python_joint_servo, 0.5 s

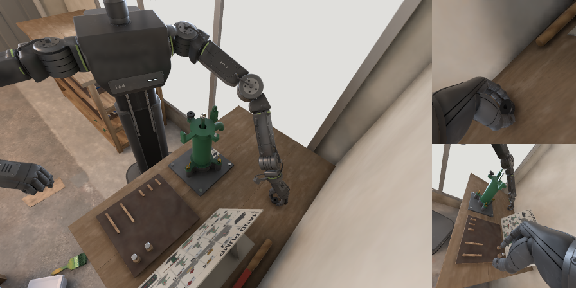R joints 88 86 -82 109 121 -72 -55, 417 -326 329, 0 0 -100, 26 97 0, 13, tips 13 21 105, 13 58 105, 5 36 62, -9 34 56, -18 32 50. L joints 70 37 -119 48 59 -22 68, 636 383 14, 0 0 -100, -95 -32 0, 22, tips 13 -22 104, 21 -57 105, 5 -56 105, -8 -34 50, -18 -33 45. Torso joints 799. Base. Camera 832 -77 839, -54 34 -77, 46 89 7
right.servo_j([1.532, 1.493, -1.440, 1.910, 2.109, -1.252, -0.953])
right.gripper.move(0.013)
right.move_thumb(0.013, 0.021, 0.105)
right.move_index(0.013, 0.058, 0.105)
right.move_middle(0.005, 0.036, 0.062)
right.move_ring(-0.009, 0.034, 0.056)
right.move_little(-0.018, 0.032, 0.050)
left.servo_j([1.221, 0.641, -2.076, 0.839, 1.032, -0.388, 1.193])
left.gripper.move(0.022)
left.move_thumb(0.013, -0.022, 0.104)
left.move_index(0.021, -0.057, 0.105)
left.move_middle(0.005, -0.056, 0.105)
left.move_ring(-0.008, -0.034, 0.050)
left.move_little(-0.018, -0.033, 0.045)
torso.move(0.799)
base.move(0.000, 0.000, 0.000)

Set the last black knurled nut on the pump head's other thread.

right.servo_j([1.532, 1.494, -1.439, 1.912, 2.109, -1.252, -0.952])
right.gripper.move(0.012)
right.move_index(0.012, 0.057, 0.105)
right.move_little(-0.017, 0.032, 0.050)
left.servo_j([1.330, 0.765, -2.070, 1.079, 0.945, -0.466, 1.215])
left.gripper.move(0.007)
left.move_thumb(0.014, -0.036, 0.100)
left.move_index(0.019, -0.049, 0.103)
left.move_middle(0.005, -0.049, 0.102)
left.move_ring(-0.008, -0.035, 0.047)
left.move_little(-0.018, -0.034, 0.043)
base.move(0.000, 0.000, -0.001)
